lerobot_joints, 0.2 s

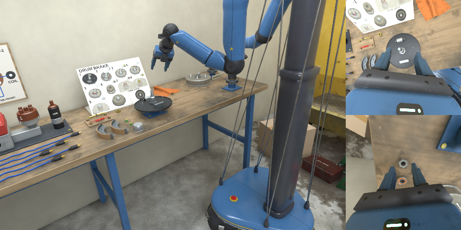R joints 18 24 58 0 -82 -37, 548 -369 61, 0 0 -100, -32 95 0, 43. L joints 30 -8 131 16 -92 128, 442 358 275, 57 2 -82, -36 -89 -28, 62. Torso joints 815. Base. Camera -609 999 569, 75 -50 -43, -59 -81 -8
{"right_j1.pos": 18.1, "right_j2.pos": 24.3, "right_j3.pos": 58.0, "right_j4.pos": -0.1, "right_j5.pos": -82.3, "right_j6.pos": -36.9, "right_grip.pos": 46, "left_j1.pos": 30.4, "left_j2.pos": -8.2, "left_j3.pos": 131.4, "left_j4.pos": 15.8, "left_j5.pos": -91.5, "left_j6.pos": 127.8, "left_grip.pos": 66, "t1.pos": 815.3, "forward.pos": 0.0, "left.pos": 0.0, "turn_left.pos": 0.0}

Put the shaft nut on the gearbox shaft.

{"right_j1.pos": 18.1, "right_j2.pos": 25.4, "right_j3.pos": 53.8, "right_j4.pos": -0.1, "right_j5.pos": -79.1, "right_j6.pos": -36.9, "right_grip.pos": 46, "left_j1.pos": 30.4, "left_j2.pos": -8.1, "left_j3.pos": 131.4, "left_j4.pos": 15.7, "left_j5.pos": -91.5, "left_j6.pos": 127.9, "left_grip.pos": 66, "t1.pos": 815.3, "forward.pos": 0.1, "left.pos": 0.1, "turn_left.pos": 0.0}
